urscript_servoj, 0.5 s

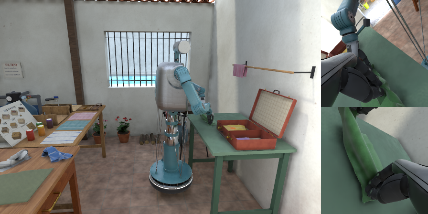R joints 24 30 -65 102 15 -50 27, 370 -60 20, 0 0 -100, 77 64 0, 0, tips 16 48 123, 25 51 125, 6 47 125. L joints 53 47 -84 111 76 -45 -34, 331 103 106, 0 0 -100, 0 100 0, 0, tips 15 -35 125, 20 -49 125, 5 -48 125. Torso joints 400. Base. Camera -273 -1755 682, 9 96 -27, 100 -9 0
servoj([0.4262, 0.5290, -1.1290, 1.7739, 0.2679, -0.8667, 0.4773]) # right
rq_move(255) # right
set_thumb([0.016, 0.048, 0.123]) # right
set_index([0.025, 0.051, 0.125]) # right
set_middle([0.006, 0.047, 0.125]) # right
servoj([0.9252, 0.8286, -1.4661, 1.9410, 1.3185, -0.7862, -0.5975]) # left
rq_move(255) # left
set_thumb([0.015, -0.035, 0.125]) # left
set_index([0.020, -0.049, 0.125]) # left
set_middle([0.005, -0.048, 0.125]) # left
set_torso([0.400])
set_base([0.000, 0.000, 0.0000])

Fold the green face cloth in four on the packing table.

servoj([0.4258, 0.5275, -1.1297, 1.7698, 0.2665, -0.8655, 0.4772]) # right
set_thumb([0.018, 0.070, 0.111]) # right
set_index([0.019, 0.036, 0.118]) # right
set_middle([0.005, 0.040, 0.120]) # right
servoj([0.8778, 0.8441, -1.4841, 1.9863, 1.2356, -0.7584, -0.5458]) # left
set_thumb([0.019, -0.066, 0.111]) # left
set_index([0.019, -0.034, 0.117]) # left
set_middle([0.005, -0.039, 0.120]) # left
set_base([0.000, 0.000, -0.0001])
